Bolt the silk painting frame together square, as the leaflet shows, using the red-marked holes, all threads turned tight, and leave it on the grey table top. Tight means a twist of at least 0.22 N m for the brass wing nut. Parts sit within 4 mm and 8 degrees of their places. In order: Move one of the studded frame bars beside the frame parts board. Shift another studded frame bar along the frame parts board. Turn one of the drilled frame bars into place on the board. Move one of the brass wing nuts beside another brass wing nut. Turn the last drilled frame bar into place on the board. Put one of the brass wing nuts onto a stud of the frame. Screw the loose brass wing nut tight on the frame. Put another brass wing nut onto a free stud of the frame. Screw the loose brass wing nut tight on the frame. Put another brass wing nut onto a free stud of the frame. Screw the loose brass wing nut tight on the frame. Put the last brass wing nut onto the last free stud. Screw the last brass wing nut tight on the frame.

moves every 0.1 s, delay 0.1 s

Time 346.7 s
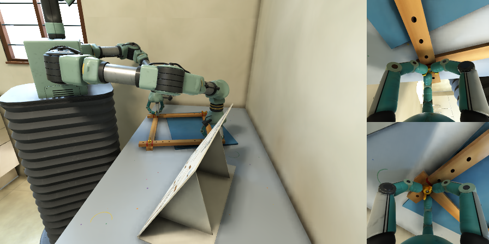C524 R538616460501600500463500593022t500480633i515509633m483510633e488536412 L460618542498600501530502404010t500515631i508495630m488493632e419529589

Rt500504500i495497500m504497500
Rt500504500i495497500m504497500
Rt500500499i500500499m504497500
R499499500t500500499i500500499m505497500
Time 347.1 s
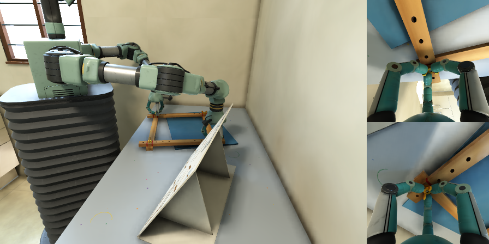C524 R538616460501600500463500593014t500483634i511506634m487508633e488536412 L460618542498600501530502404010t500515631i508495630m488493632e419529589

Rm505497499
Rm505497499
Rm505497499
Rt500501500i499500499m501499499
Rt500506496i491495494m508495493
Rt500512493i484491488m515491487
Rt500515490i481489483m519488481
R499499499500502500500t500514491m518488483
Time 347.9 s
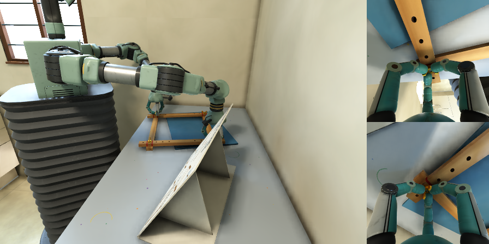C524 R538616460501600500463500593009t500485632i510506632m492506632e488536413 L460618542498600501530502404010t500515631i508495630m488493632e419529589

R499499499500512500500
R499499500500523500500
R499500499500531500500
R499502499500535500500
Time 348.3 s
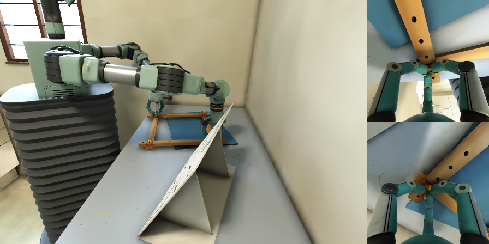C524 R538616460501600500477500597009t500485632i511505632m493507632e488536413 L460618542498600501530502404010t500515631i508495630m488493632e419529589

R499502499500536500500
R499502499500536500500i479492483m516486483
R498502499500537500500
R498501499500536500500i478494483m512483484
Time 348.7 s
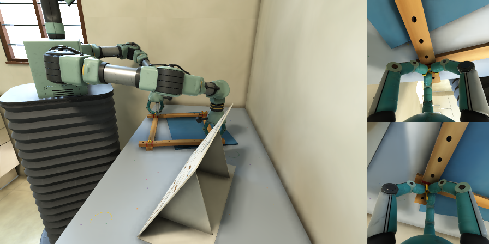C524 R538616460501600500517500599010t500485632i513503632m496510632e488537413 L460618542498600501530502404010t500515631i508495630m488493632e419529589

R498501499500529500500m510481485
R499501499500522500500i479495484m505481490
R499501499501516500500
R499499500500498500500t500514490i477496483m501481492 L499499500500500500500
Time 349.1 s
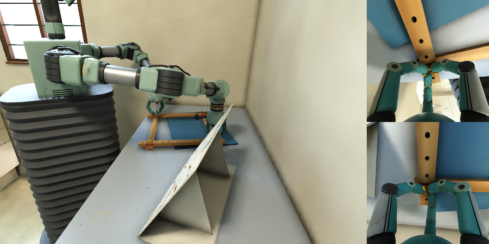C524 R538616460500600499548501588009t500485632i512502632m502509628e488538413 L460618542498600501530502404010t500515631i508495630m488493632e419529589

hold
Rm500480492
hold
R499499499t501514489i478497483m500479492
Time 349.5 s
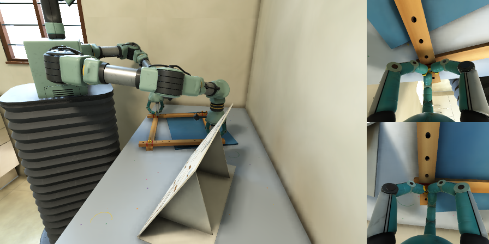C524 R538616460500600499543501590008t500485632i511502632m501509629e488538414 L460618542498600501529502404010t500515631i508495630m488493632e419529589

R499499499500501500500
R499499499501506500500m499478492
R499500499501512500500
R499500499501517500500t501515488i478498482
R499501499501518500500
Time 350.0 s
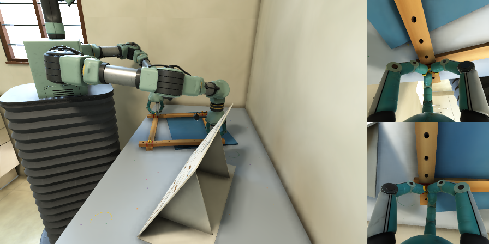C524 R538616460500600499547501588008t500485632i511502632m502509629e488538413 L460618542498600501529502404010t500515631i508495630m488493632e419529589

R498498500500498500500
hold
Rt501515488i477499481
hold
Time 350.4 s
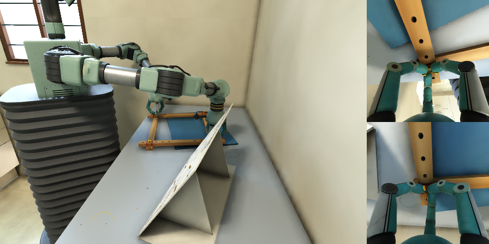C524 R538616460500600499551501586007t500485632i511502632m501509629e488538414 L461618542498600501529502404010t500515631i508495630m488493632e419529589

R499499499t501515487i482493484m498478493
hold
R499500499501506500500
R499500499501511500500
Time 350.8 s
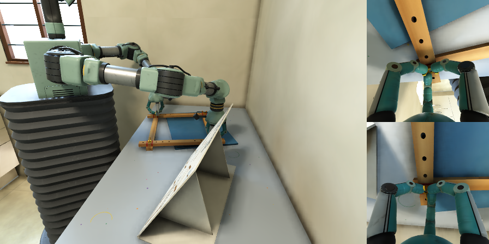C524 R538616460500600499549501587007t500484632i510502631m501508629e488538413 L461618542498600501529502404010t500515631i508495630m488493632e419529589

R499501499501514500500t501516487i482495485
R499502499501515500500
R499502499501512500500t501517487i480495484m497480494
R498499500500499500500
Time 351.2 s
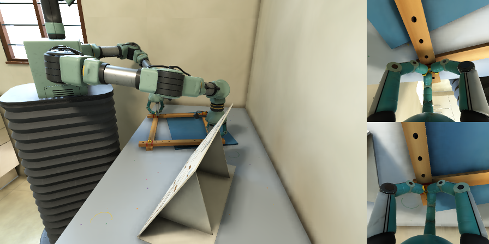C524 R538616460500600500560500580008t500484632i511501631m502508629e488539413 L461618542498600501529502404010t500515631i508495630m488493632e419529589

hold
hold
hold
hold
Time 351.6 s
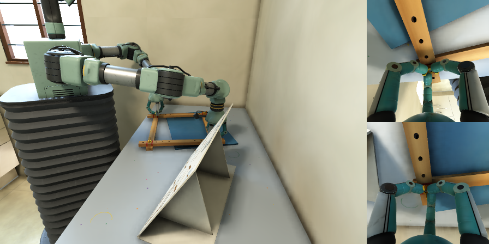C524 R538616460500600499557501582007t500484632i510502631m501508629e488539413 L461618542498600501529502404010t500515631i508495630m488493632e419529589

R499499499501507500500
R499500499501512500500
R499500499501517500500t501517487i480494483m497480495
R499501499501518500500
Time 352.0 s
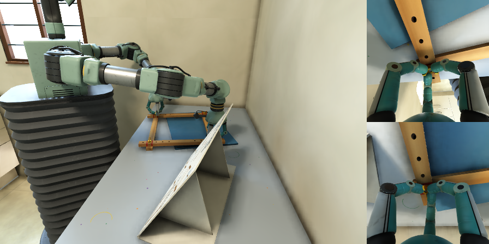C524 R538616460500600499564500577008t500484632i511501632m502508629e488539413 L461618542498600501529502404010t500515631i508495630m488493632e419529589

R498498500500496500500
hold
Rt501517487i480494481m496481495
hold
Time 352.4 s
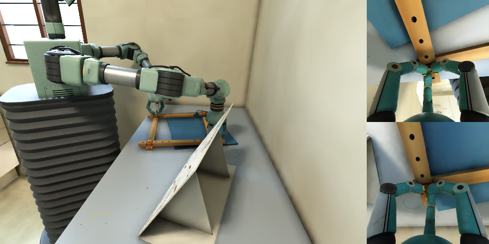C524 R538616460500600499561501579007t500484632i510501632m501508629e488539413 L461618542498600501529502404010t500515631i508495630m488493632e419529589

Rt501517486i482494484
R499499499501503500500
R499500499501508500500
R499501499501512500500
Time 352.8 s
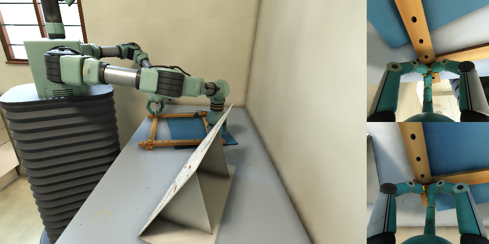C524 R538616460500600499562500578007t500484632i510501632m501508629e488539413 L461618542498600501529502404010t500515631i508495630m488493632e419529589

R499501499501515500500t501517486i481496484m497480494
R499502499501514500500t501517486
Rt501517487i480495484m496480495 Lt500494496i494496498m512513488
R498499500500496500500 L499499500
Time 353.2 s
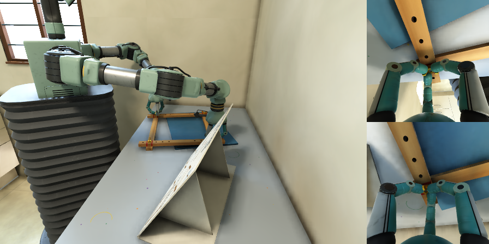C524 R538616460500600500572500570008t500483632i511501632m502508629e488539413 L461618542498600501529502404010t500515631i508495630m488493632e419529589

hold
hold
hold
hold
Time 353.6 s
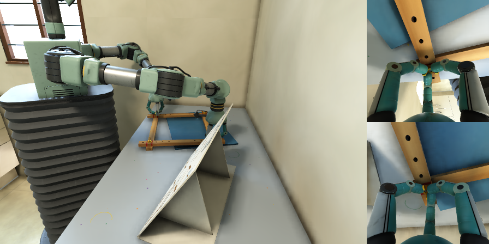C524 R538616460500600499568500574007t500483632i510501632m501507629e488539413 L461618542498600501529502404010t500515631i508495630m488493632e419529589

R499499499500506500500
R499500499501511500500t501517486i481495482m497481495
R499500499501514500500t501517486
R499501499501515500500t501517487i480494482m496481496
